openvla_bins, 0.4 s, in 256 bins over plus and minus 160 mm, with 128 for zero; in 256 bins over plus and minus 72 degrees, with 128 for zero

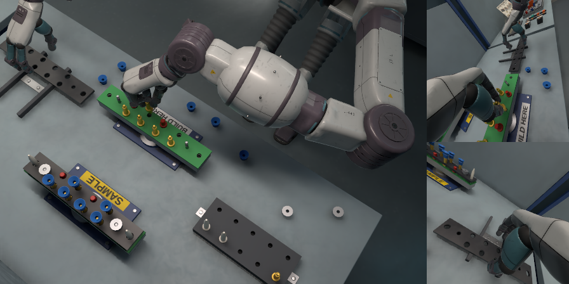R -488 -241 1210, -2 45 89, -59 72 -37, 71, tips 22 12 154, 30 104 155, 6 104 155. L -165 -100 1090, -2 47 88, 100 -8 6, 0, tips 21 -45 153, 25 -72 154, 8 -56 79. Base. Camera 1058, 2 -45 -89

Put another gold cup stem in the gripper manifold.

128 128 128 128 128 128 152 128 128 128 128 128 128 128 128 128 127 130 129 127 124 130 0 128 128 128 128 128 128 128 128 128 128 128 128
